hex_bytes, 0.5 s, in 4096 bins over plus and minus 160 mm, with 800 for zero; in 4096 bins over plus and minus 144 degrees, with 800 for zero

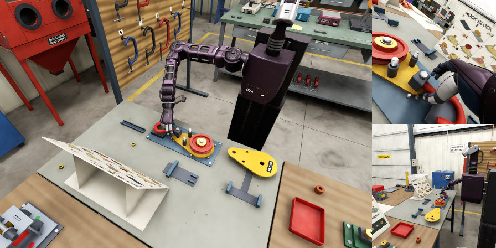R -57 731 682, 17 98 -14, -21 -10 -97, 44, tips 12 11 104, 20 67 105, 5 67 105, -8 33 56, -18 33 50. Base. Camera 787, 1 71 71, 100 -2 0

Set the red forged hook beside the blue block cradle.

7EC83384B7F980881373A800800800800800800800800800800800800800800800800800800
